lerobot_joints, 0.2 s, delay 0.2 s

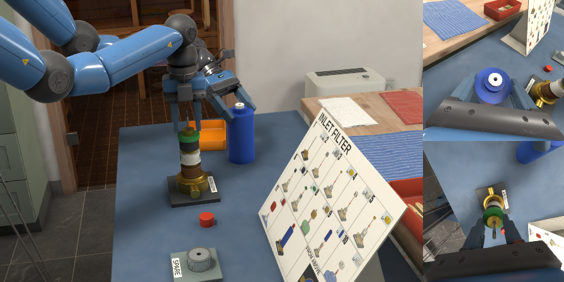R joints -38 38 62 0 -100 128, 525 138 178, 0 0 -100, 100 1 0, 40. L joints 24 30 51 53 -74 92, 666 290 136, 49 -62 -61, -79 -62 0, 72. Torso joints 845. Base. Camera 527 -1035 695, 4 90 -43, 100 -7 -5
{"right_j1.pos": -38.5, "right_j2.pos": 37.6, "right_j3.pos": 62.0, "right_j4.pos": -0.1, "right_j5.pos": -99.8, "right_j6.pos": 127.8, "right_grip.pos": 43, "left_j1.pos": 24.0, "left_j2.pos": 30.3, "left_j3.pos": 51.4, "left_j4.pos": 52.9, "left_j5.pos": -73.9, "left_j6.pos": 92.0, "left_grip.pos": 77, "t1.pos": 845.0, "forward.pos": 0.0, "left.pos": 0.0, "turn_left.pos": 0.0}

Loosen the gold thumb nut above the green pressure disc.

{"right_j1.pos": -38.4, "right_j2.pos": 37.8, "right_j3.pos": 60.3, "right_j4.pos": -0.1, "right_j5.pos": -98.2, "right_j6.pos": 127.8, "right_grip.pos": 43, "left_j1.pos": 24.0, "left_j2.pos": 30.3, "left_j3.pos": 50.8, "left_j4.pos": 52.8, "left_j5.pos": -73.4, "left_j6.pos": 91.5, "left_grip.pos": 71, "t1.pos": 844.7, "forward.pos": 0.0, "left.pos": 0.1, "turn_left.pos": 0.0}
